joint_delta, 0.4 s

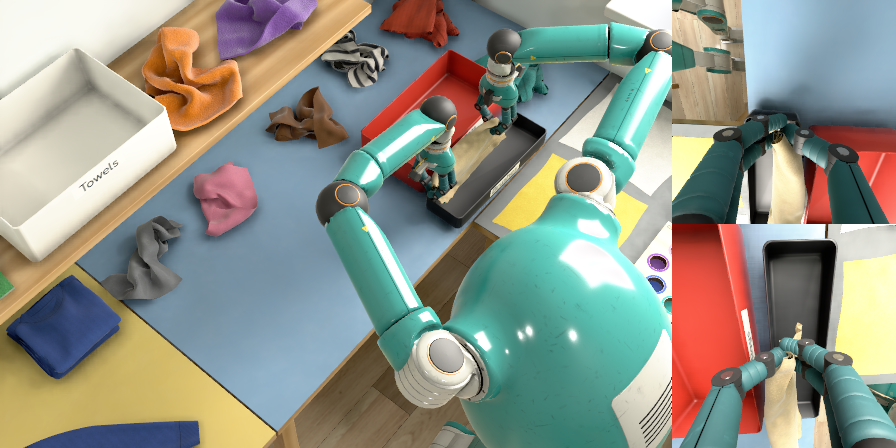R joints 111 113 -85 120 -77 81 31, 396 -417 119, -2 0 -100, -100 1 2, 0, tips 0 -6 144, 12 4 145, -12 8 146. L joints 133 12 -82 77 -76 84 93, 395 -187 118, -1 0 -100, 100 -1 -1, 0, tips 0 7 143, 12 -5 144, -12 -9 146. Torso joints 363. Base. Camera -223 768 1614, 39 -41 -82, -76 -65 -4

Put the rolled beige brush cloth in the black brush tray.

R479525495454503493425501t500507497i500496498m500492497 L511427503396502506471500t500495497i500503499m500507497
